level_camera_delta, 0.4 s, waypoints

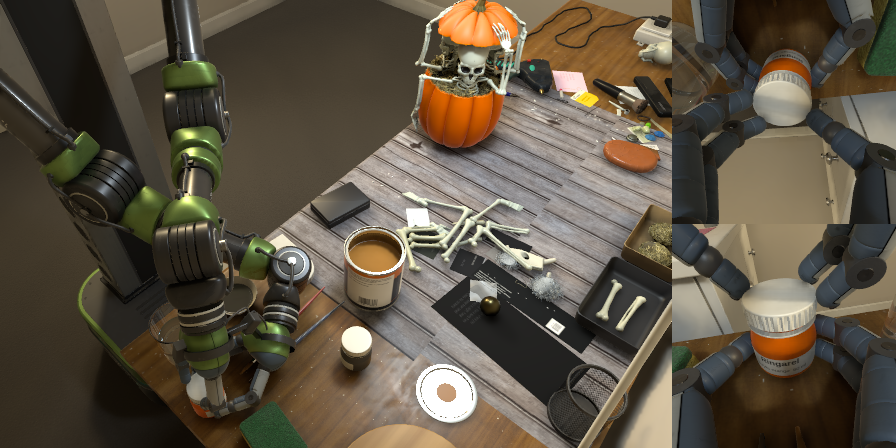R -200 778 337, -72 24 -65, -67 0 74, 44, tips 0 -31 145, 12 30 146, -12 31 146. L -207 727 328, -25 96 -9, 53 6 -85, 39, tips 0 28 144, 12 -34 147, -12 -22 146. Camera 801, 0 75 67, 100 0 0

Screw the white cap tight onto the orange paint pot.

R500500500500499500485t500525492i500479494m500479495 L500500500500490500509t500504500i500498500m500494500
